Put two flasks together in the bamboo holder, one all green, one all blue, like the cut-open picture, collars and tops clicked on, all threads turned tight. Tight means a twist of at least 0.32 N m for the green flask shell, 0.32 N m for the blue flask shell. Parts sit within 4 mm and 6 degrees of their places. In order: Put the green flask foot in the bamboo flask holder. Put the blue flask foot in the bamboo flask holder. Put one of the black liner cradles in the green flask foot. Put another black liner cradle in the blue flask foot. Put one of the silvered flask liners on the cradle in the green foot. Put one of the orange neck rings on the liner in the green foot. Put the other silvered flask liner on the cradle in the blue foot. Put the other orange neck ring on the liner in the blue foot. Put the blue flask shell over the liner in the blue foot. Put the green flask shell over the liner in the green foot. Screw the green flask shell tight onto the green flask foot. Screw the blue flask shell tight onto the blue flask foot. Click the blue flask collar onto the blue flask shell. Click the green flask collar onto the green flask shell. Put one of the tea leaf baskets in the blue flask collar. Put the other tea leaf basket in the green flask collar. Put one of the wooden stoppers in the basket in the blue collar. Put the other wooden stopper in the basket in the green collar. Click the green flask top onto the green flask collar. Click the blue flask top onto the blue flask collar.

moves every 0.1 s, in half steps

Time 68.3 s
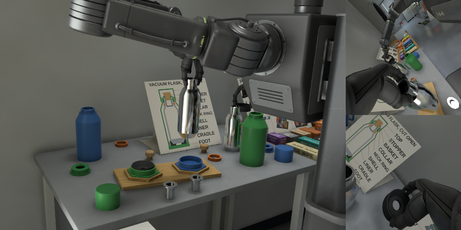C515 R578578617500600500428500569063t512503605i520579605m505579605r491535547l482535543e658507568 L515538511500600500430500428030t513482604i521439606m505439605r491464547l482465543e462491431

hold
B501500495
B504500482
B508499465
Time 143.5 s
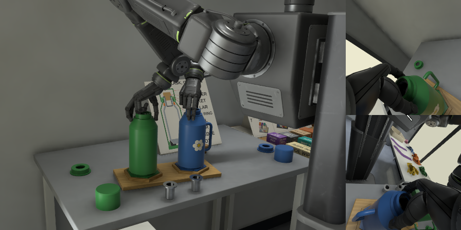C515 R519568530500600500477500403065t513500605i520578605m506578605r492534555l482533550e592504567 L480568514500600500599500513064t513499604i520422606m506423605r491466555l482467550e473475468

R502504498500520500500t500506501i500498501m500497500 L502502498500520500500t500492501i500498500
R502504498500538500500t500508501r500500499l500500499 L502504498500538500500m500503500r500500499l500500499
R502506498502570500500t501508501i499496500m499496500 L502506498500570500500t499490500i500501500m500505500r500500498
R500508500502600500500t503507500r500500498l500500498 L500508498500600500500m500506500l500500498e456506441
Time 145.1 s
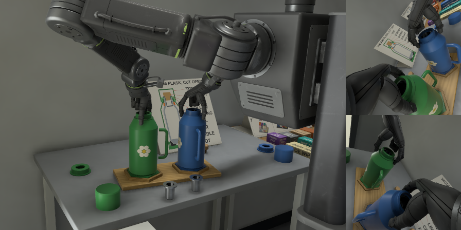C515 R519569529500600499415500553064t514502605i520578605m506579605r492534553l482533548e591500567 L480569513499600498480498402063t512497604i520420605m505421604r492466553l482467548e453491429

R502504500502606500500e376422440 L498506502502602498500t500493501i499503501
R502504500502612498500t499506501e366398415 L500504502502612496500
R504504500502622498500e367394393 L500506500500622496500t498492500
R504504502502632498500e378408384 L502506500500632496500
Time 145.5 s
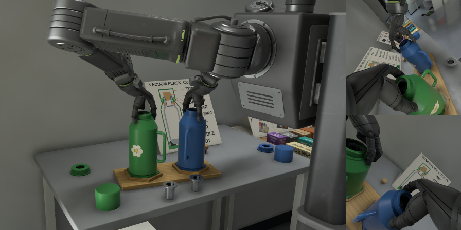C515 R519569529500600499459501591064t514502605i520578605m506579605r492534553l482533548e572486556 L479569514498600499429498429063t514497605i520420606m505422604r492466553l482467548e452500431

R504504502502640498500e395434388 L502506500500638496500
R504504500502632498500e418460405 L504506500498632496500t496492500i500503500
R504504498502610498500e441480429 L504504500498610498500m501508500
R504504498502578498500e461492454 L504504500498578498500e519500570
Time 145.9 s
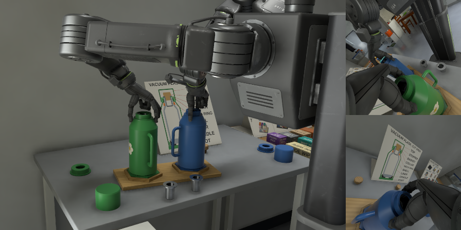C515 R519569530500600500522500597064t514500605i520577605m506578605r492534553l482533548e558477541 L479569514499600501401499486063t513497604i520420606m505422605r492466553l482467548e453506444

R504504498500546500500 L504504500498546500500
Rm500496500
R504504496500508500500
hold
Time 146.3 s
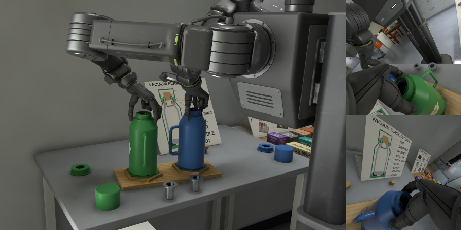C515 R519569530499600500547500588064t514500605i520577605m506577605r492534553l482533548e556476538 L479569514500600500401500512063t513498604i520421606m506422605r492466553l482467548e455504449

R504504498
Rt499507500i499498500m499497500 Lt498493500i499501500m501506500
R504500498500498500500t500503500i500499500m500499500 L504502500500498500500t499497500i500501500m500502500
R504498498500496500500t500499500i500501500m500501500 L504498500500496500500t500501500i500499500m500499500
R504496498500486498500i500501500 L504496500500486500500t500501500
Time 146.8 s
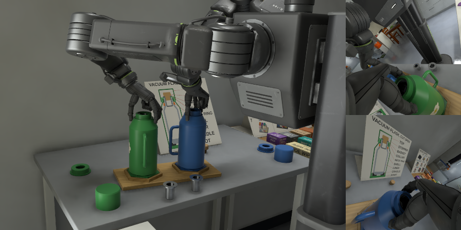C515 R519569529500600500547500588066t514500605i520578605m506578605r492534553l482533548e556476538 L480569514500600500401500512065t513499604i520421605m506422604r492466553l482467548e455504449

R504496498500474498500t500498500i500502500m500502500e509500511 L502496500500474500500t500502500i500498500m500498500
R504496498500442500500t500498500i500503500m500503500e522500524 L504496498500442500500t500502500i500497500m500498500
R504496498500408500500t500496500i500505500m500505500e532482522 L504496498500408500500t500505500i500495500m500495500
R504498498500380500500t499495499i500505500m500507500r500500501l500500501 L504498498500380500500t500508500i500494500m500493501r500500501l500500501e484478410
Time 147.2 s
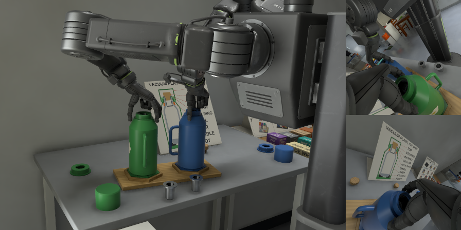C515 R519569530500600500529500596071t514497605i520581605m506581605r492534553l482533548e558475540 L479569514499600500400499493070t513501604i520417605m506420604r492466553l482467548e453503443

R504498496500366500500t499496500i500505500m499505500r500500502e562480543 L502498498500366500500r500500502e487462412
R505498494498368500500l500500501e580512575 L502496498502368498500i500499500
R504500496498376500500l500500501e593530588 L504496500502376498500r500500502l500500501e502448446
R504500500500386500500e594532580 L506496501504386498500e507442471
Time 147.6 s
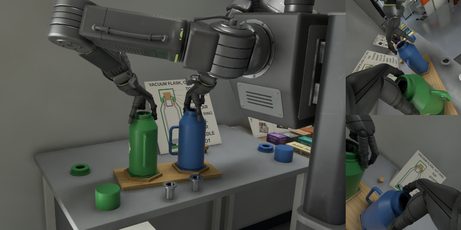C515 R519568529501600500452501588081t513493604i520587605m505586605r492534555l482533549e569474549 L479569514498600498435498424081t513508604i520413605m506413605r492466555l482467549e452496431

R504500502500394502500e599540575 L508498501504394498500e506464479
R504500498500400502500e605552574 L508496499504402496500l501500501e498504480
R504498498500400502500e607556568 L508496499504400498500e494544479
R504500500500388502500e612558558 L504496500504388500500
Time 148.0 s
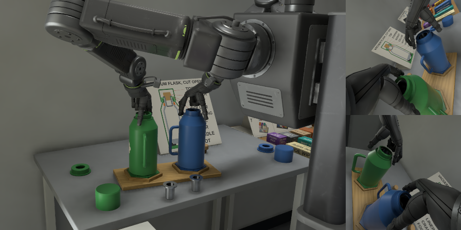C515 R519568529501600500412501548081t513493604i520587605m505586605r492534555l482533550e585480560 L480569513500600498486498401081t513508604i520413605m506413605r492466556l482467550e452494427

R504500502498382500500e596546541 L500496504504378502500
R502500504498394502500e570528526 L497494506506390503500
R502498504498412504500e535502508 L500494504506408503500
R500498500498428504500 L500496502504424502500e504504555
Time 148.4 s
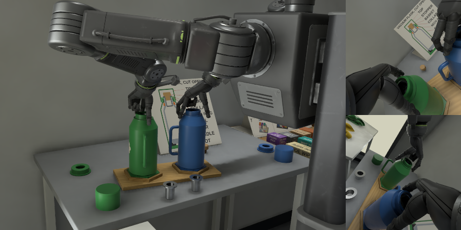C515 R520569529502600501400502496081t513493604i520587605m505586605r492534555l482533550e597485565 L480569514500600499539499408081t513508604i520413605m506413605r492466556l482467550e452500431

R500498498498434502500e463430466 L500498498502434500500e510492557
R498496500500442502500 L500498498500440500500e512482560
R494494503500450504500e490494495 L500498498500446502500e515472562
R496496504500454504500 L502500498498450502500e516468558
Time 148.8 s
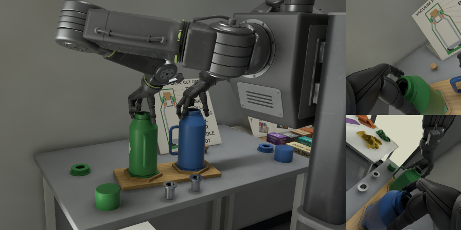C515 R520569529501600501410501457081t513493604i520587605m505586605r492534555l482533550e593477561 L480569514501600501572500431081t513508604i520413605m506413605r492466556l482467550e453498440

R500498500500454502500 L502500500500454502500e520464558
R504500498498454500500e536600538 L504500500500456502500e522464557
R504498498500454500500 L502498500500456502500e526460557
R504500498500442500500 L502498498498442500500e540444573
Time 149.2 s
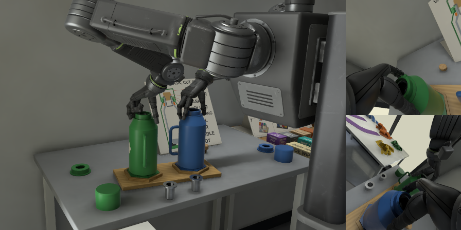C515 R519569529501600500423501436081t513493604i520587605m505586605r492534555l482533550e598491567 L480569514500600501587500451081t513508604i520413605m506413605r492466556l482467550e456493449

R502500498500414500500 L500498498498414500500e568420600
R502500498498398500500 L500498498500398500500e587412610
R502498498496404502500 L500496500500404502500e584426596
R502496498496428502500 L502494500500428502500e567448568
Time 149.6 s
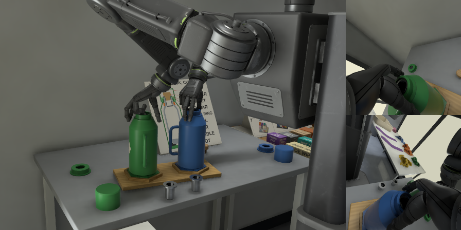C515 R520569530501600501455501411081t513493604i520587605m505586605r492534555l482533550e594502568 L480569514501600500600499490081t513508604i520413605m506413605r492466556l482467550e467480464

R500498496498458502500 L502494498500458502500
hold
hold
L500500498
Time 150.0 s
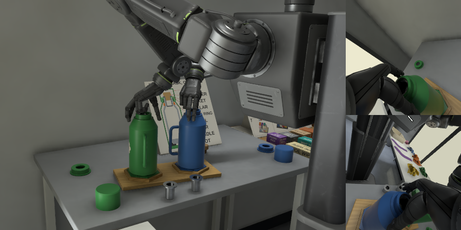C515 R520569529500600499478499402081t513493604i520587605m505586605r492534555l482533550e591504567 L480568514500600500599500515081t513508604i520413605m506413605r492466556l482467550e472477468

hold
hold
hold
R500498498502502500500t499506500i500496500m500494500 L500498498500502500500t500493501i500505501m499504500e506494503
R500498498502504500500t499511500i500490500m500489500 L500498498500504500500t500488501i500510501m499510500e510488503
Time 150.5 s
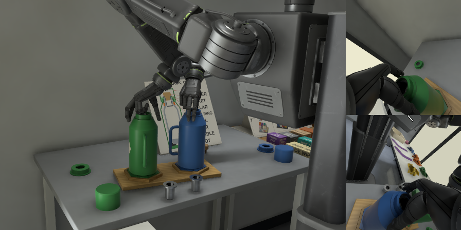C515 R519569529500600500478500402078t513494604i520585606m505585605r492534555l482533550e591504567 L480569514500600500599500515080t513507604i520414605m506414605r492466556l482467550e473477469

R500500500502506500500t500505500i500489500m500493500 L500500498500506500500i500511500m500511500e513486505
R502502500500510500500t500504500i500496500m500495500 L500502498500510500500t500490501i500503500m500504500r500500499l500500499e513486505
R502504498500522500500i500501500m500499500 L502504498500522500500t500487501i499503501m500503500r500500498l500500498e508488501
R502504498500538500500t500509500i499498500m500496500r500500499 L500504498500538500500t499495501i500499501m500499500r500500497
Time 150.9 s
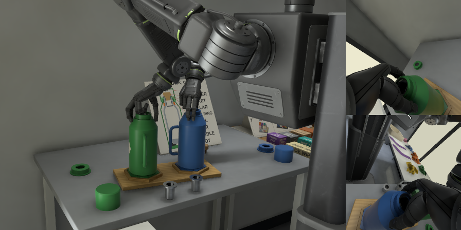C515 R519569529500600500475500403064t512501604i520577605m505578605r492534555l482533550e592503567 L480569514500600500599500511064t514498605i520421606m505422605r492466555l482467550e475474469

R500506500500570500500i499496500m500495500l501500499 L500506498500570500500t498494500i500503500m500503500e476496465
R500508500500598500500t502508500r500500498 L498508498500598500500i500504500e454508441
R498506500500600500500m499494500 L500508498500600500500e441522427
R500506498500584502500i499495501 L500506498500586500500m501502500e439534427
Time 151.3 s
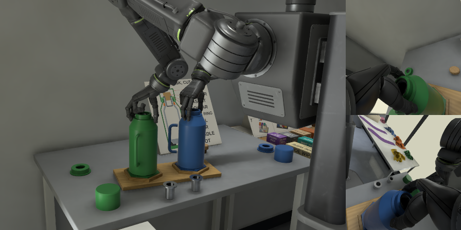C515 R520569530500600501435501424063t512503604i520578605m506578605r492534554l482533549e598497568 L480569514500600500594500467064t513499605i520422606m505422605r492466553l482467548e469474462

R500506498500568502500l500501499 L500506498500568500500e443542430
R500504500500558500500e467402468 L500506498500560500500e449544432
R502504500500556500500t500508501e460406463 L498506498500558500500e453546431
R504506498498560498500 L500506498500562500500e454552425
